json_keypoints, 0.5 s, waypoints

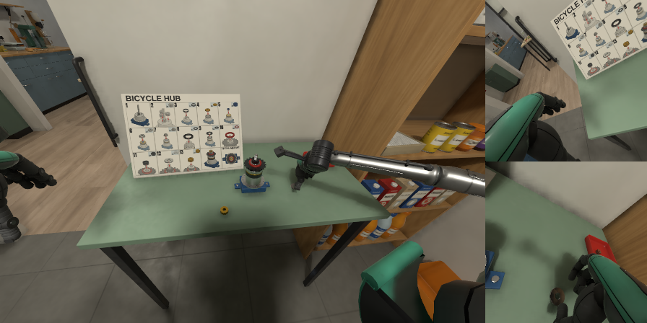R 448 -423 26, 0 0 -100, 74 -67 0, 25, tips 16 19 106, 16 75 108, 6 44 74, -10 40 66, -22 39 59. L 451 212 195, 0 0 -100, -100 0 0, 96, tips 15 12 123, 21 -106 124, 4 -106 125, -13 -107 122, -28 -104 102. Base. Camera 144 -37 445, 71 -36 -61, -41 -91 6
{"right": {"points": [447.8, -422.7, 145.7, 431.4, -407.7, 25.7, 464.8, -438.1, 25.8], "thumb": [16.4, 19.2, 106.3], "index": [16.3, 75.1, 107.6], "middle": [6.2, 43.6, 74.4], "ring": [-9.8, 40.0, 66.1], "little": [-21.6, 38.8, 59.4]}, "left": {"points": [450.7, 211.9, 314.6, 392.6, 212.5, 194.6, 508.6, 212.5, 194.5], "thumb": [15.1, 12.0, 123.1], "index": [21.1, -105.7, 124.2], "middle": [4.0, -106.2, 125.3], "ring": [-12.5, -106.9, 121.5], "little": [-28.1, -104.4, 102.2]}, "base": [0.0, 0.0, 0.000]}

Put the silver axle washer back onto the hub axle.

{"right": {"points": [446.7, -423.9, 115.5, 430.4, -409.1, -4.5, 463.5, -439.2, -4.4], "thumb": [16.3, 19.0, 106.3], "index": [16.3, 74.2, 107.6], "middle": [6.2, 43.3, 74.2], "ring": [-9.9, 40.0, 66.4], "little": [-21.3, 38.9, 59.4]}, "left": {"points": [451.3, 212.2, 314.2, 393.3, 212.2, 194.2, 509.3, 212.2, 194.2]}, "base": [0.1, 0.1, 0.001]}
